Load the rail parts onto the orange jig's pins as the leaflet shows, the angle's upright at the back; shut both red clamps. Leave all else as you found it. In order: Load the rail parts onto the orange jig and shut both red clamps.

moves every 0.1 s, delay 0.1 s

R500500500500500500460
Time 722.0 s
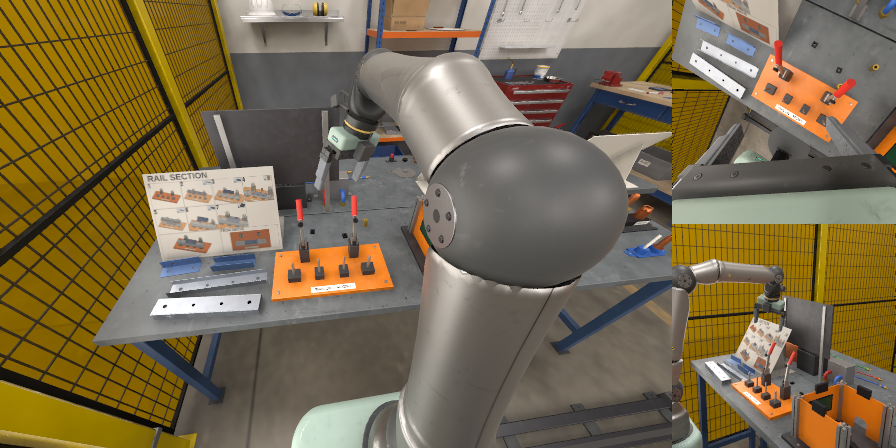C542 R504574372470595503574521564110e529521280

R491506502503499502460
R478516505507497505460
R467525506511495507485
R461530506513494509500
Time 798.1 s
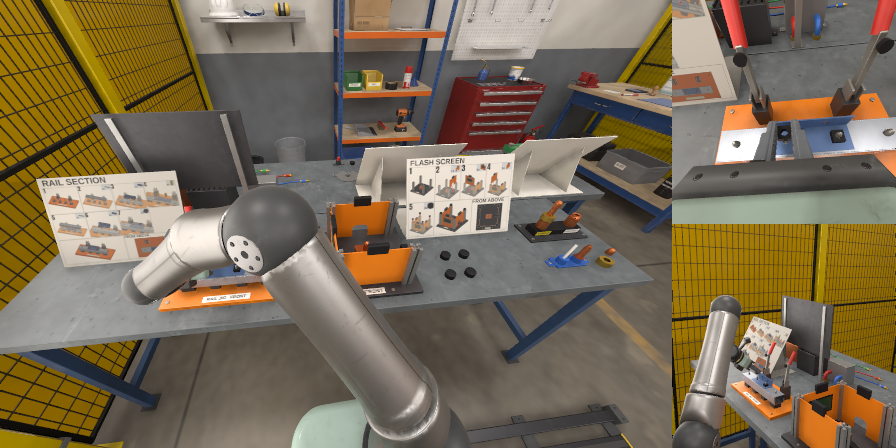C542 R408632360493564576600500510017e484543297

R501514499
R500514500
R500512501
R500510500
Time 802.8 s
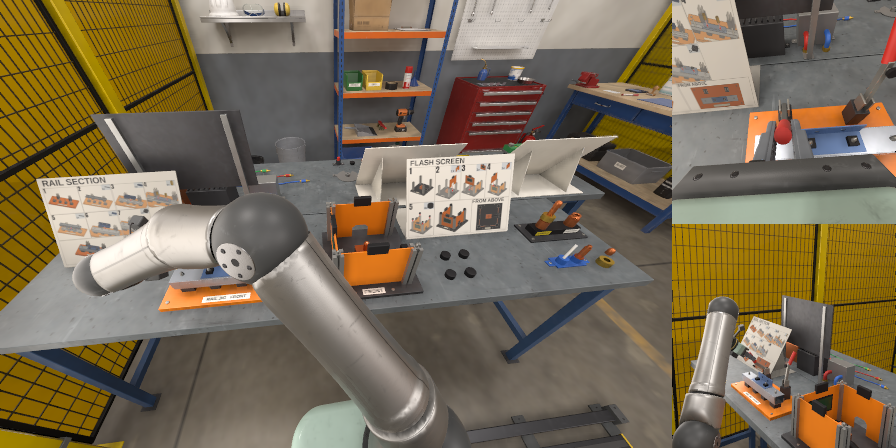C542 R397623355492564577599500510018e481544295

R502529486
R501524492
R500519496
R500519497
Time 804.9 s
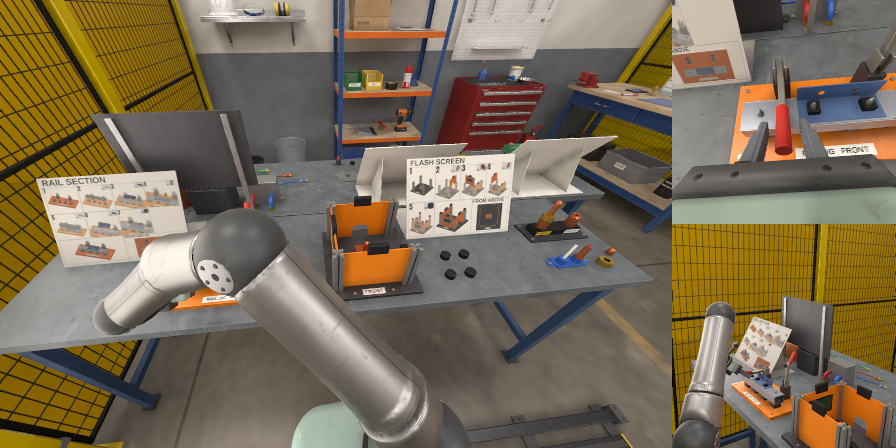C542 R398635350492564576599500510040e478547294

R509458513
R516461521
R522467527500500500503
R528475530
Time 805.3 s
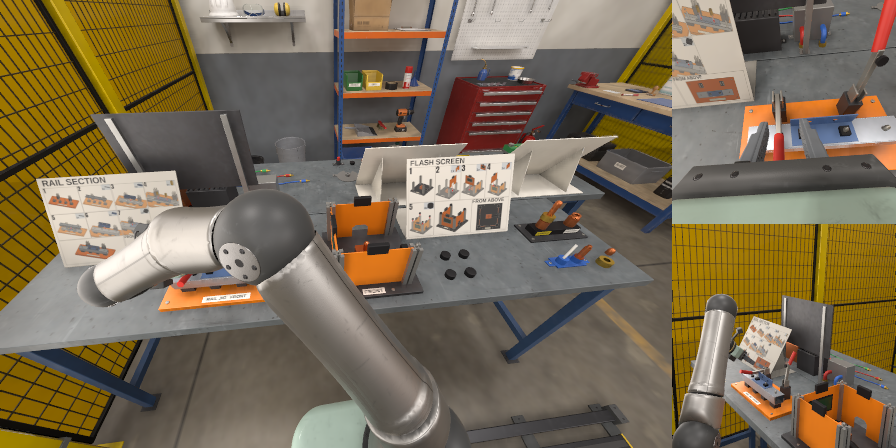C542 R402620355492564577599500510040e485541294

R534481530
R539487527
R542491525499500500500
R542492525
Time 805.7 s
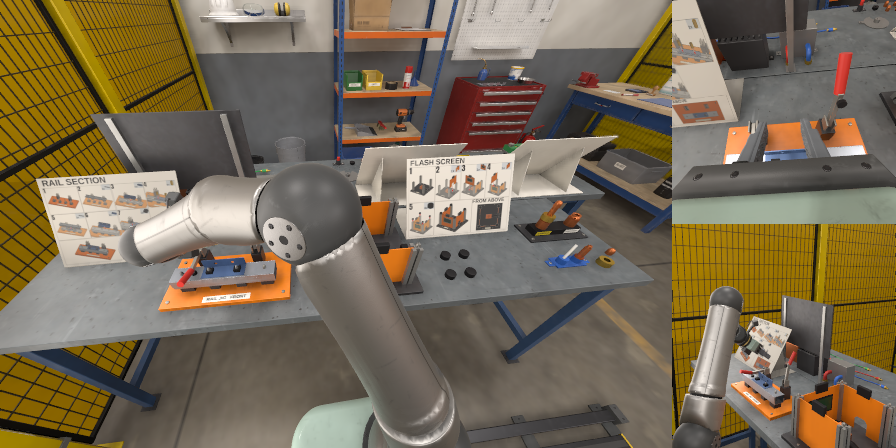C542 R417611368492564576599500510043e497534294

R540492527
R533494525
R524497522
R511503521
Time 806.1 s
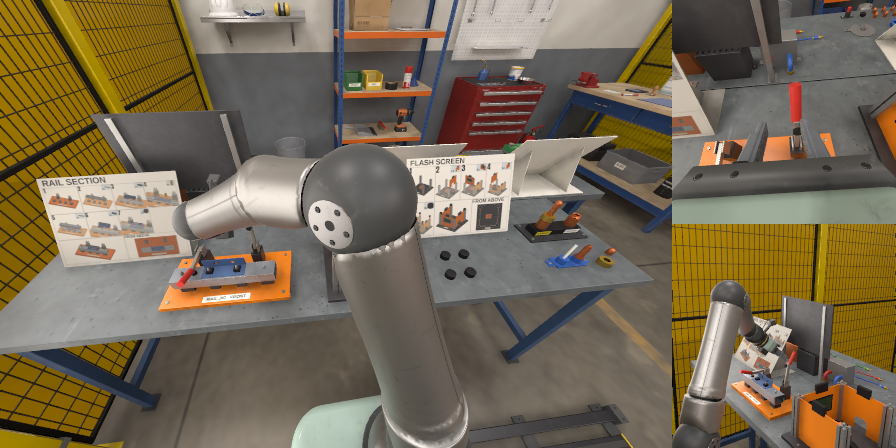C542 R434607379492565576599500510043e508529293

R501508522
R497511522
R498509519501500500500
R499505511
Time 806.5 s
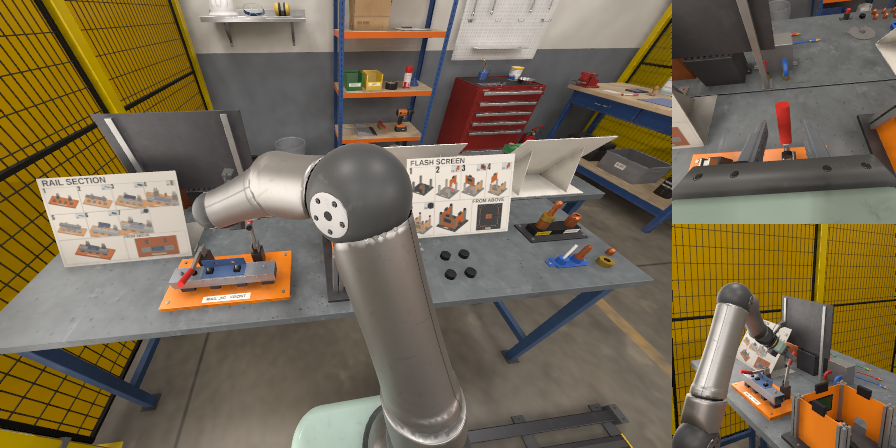C542 R436610389492565576599500510043e507531298

R499501503
hold
R500500500500500500472
hold
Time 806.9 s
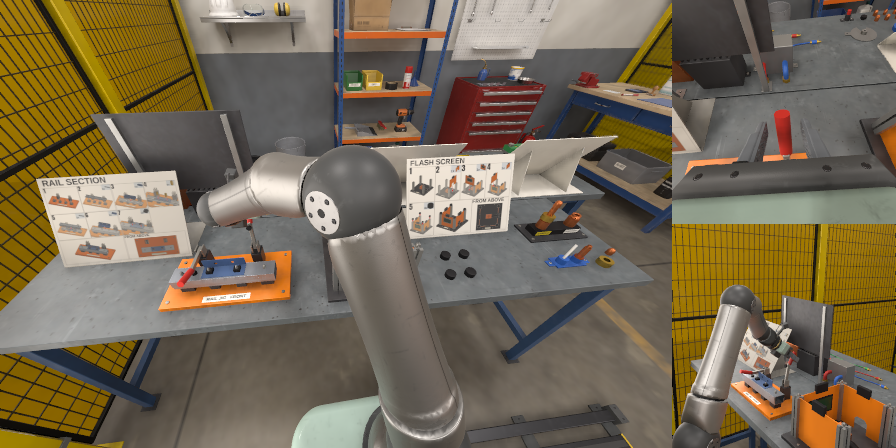C542 R436611392492564576599500510043e506533299

hold
hold
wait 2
R501497486
R503496472
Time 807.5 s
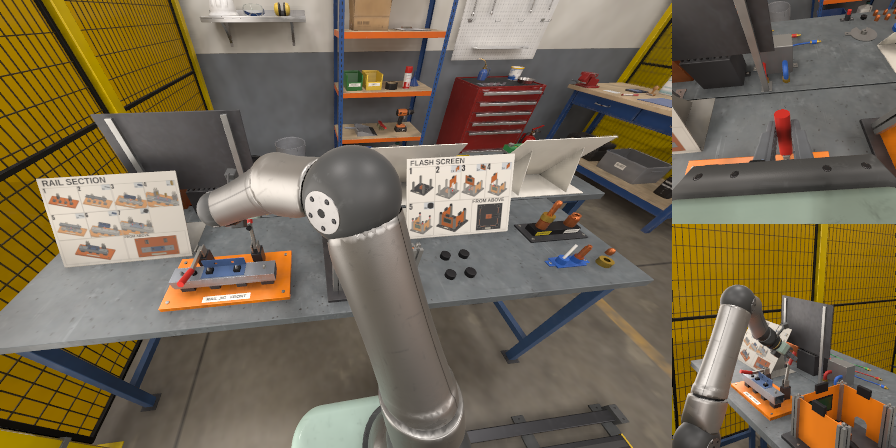C542 R436611391492564576599500510018e506532298

R504499462
R504504460
R504510461499500500497
R504515463
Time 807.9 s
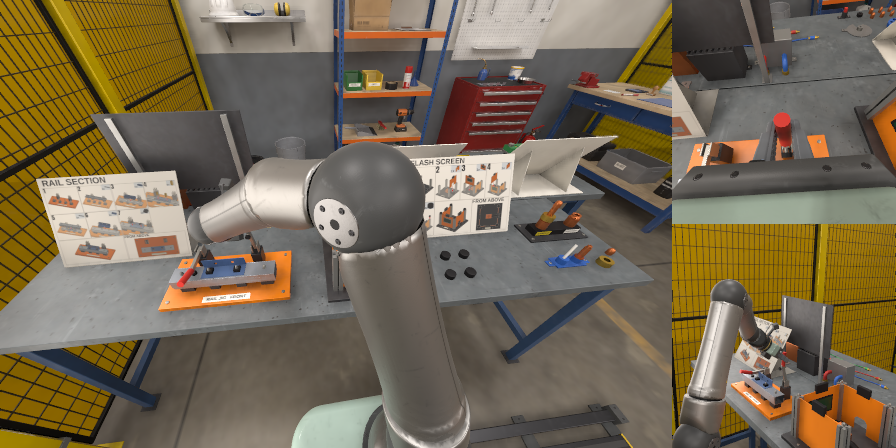C542 R437611378492564577599500510018e509528291

R504521465
R503526469
R503530475
R502532479
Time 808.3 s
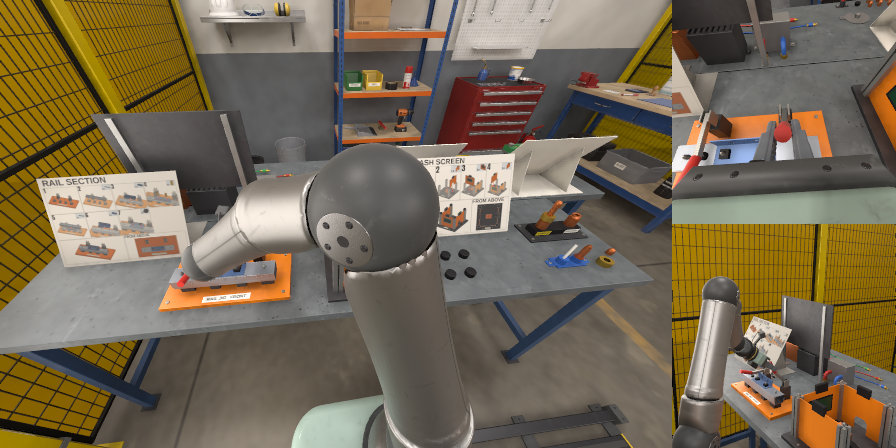C542 R439619363492563577599500510018e508527286

R502529486
R501523492
R500520495
R500519497
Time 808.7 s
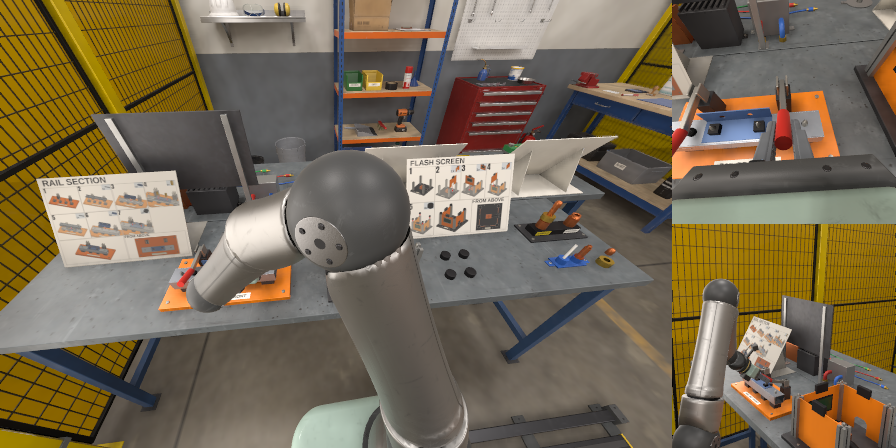C542 R440632355492564577599500510018e503530289

R500518499
R500515501
R500509502
hold
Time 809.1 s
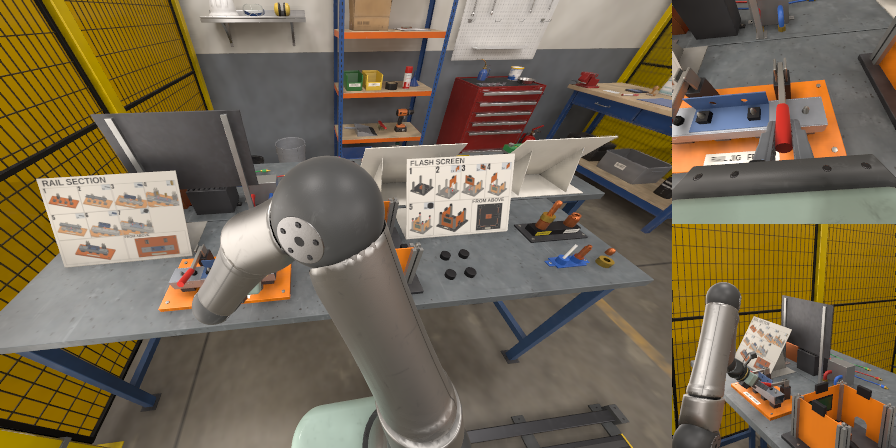C542 R440639354492564577599500510018e499532292

hold
R500501502500500500526
hold
hold
